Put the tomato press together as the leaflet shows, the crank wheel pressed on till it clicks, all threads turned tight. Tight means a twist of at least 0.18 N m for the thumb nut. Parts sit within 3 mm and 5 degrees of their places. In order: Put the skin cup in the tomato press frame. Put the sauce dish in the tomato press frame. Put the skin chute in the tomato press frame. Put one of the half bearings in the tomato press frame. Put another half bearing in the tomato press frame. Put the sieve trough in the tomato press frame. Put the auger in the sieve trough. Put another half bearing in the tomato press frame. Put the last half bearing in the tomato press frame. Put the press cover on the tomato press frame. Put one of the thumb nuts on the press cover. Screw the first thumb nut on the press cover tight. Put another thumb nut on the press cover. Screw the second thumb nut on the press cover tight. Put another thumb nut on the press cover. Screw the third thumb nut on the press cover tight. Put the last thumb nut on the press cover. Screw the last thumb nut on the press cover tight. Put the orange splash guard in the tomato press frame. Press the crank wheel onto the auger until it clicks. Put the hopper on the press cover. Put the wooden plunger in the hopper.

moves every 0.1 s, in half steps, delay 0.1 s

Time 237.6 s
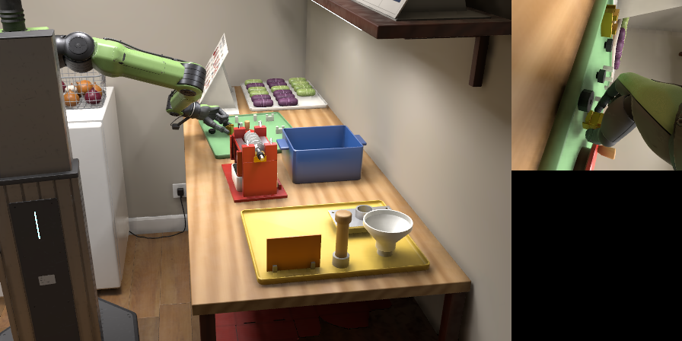C525 R473690760581551471535499594023t514521624i515573625m507544565r490542558e447624692

Rm499500506
Rm499500504r500500504
hold
R500498500
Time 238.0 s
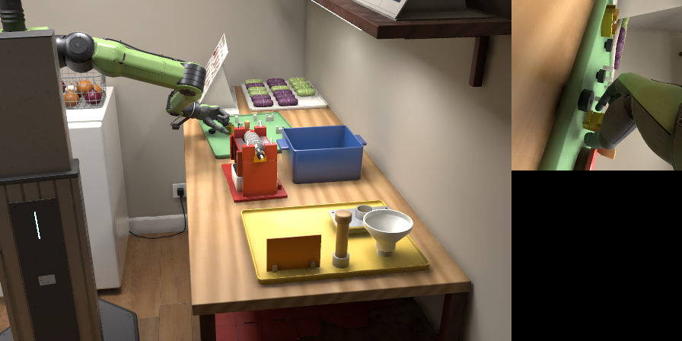C525 R473690760581551471535499594027t514517624i515576625m506543573r490540565e447624692

R500490500501500497500m500500501
R498482501500500496500
R498476501500502493500
R498474501500502493500
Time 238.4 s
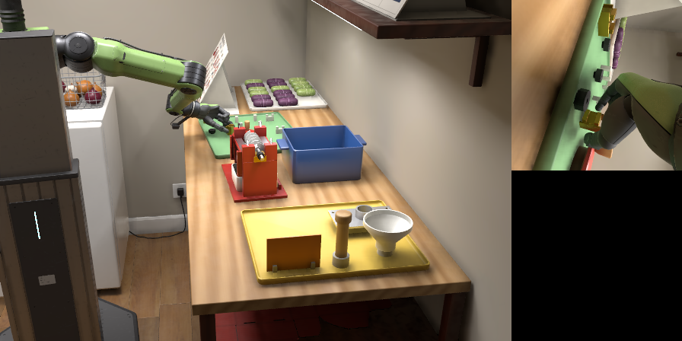C525 R473687760582549470535498594027t514517624i515576625m506543574r490540566e448622693

R500482500
hold
hold
R499500498
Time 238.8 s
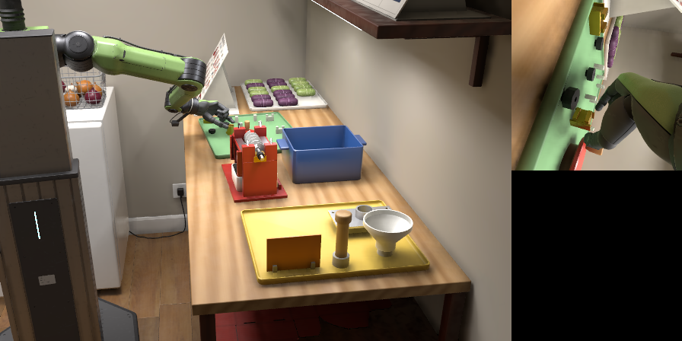C525 R473685760583547470535497594027t514517624i515576625m506543574r490540566e448620694

R500496500501502497500
R499478503499504491500
R501456506499506487500
R500432507497512480500
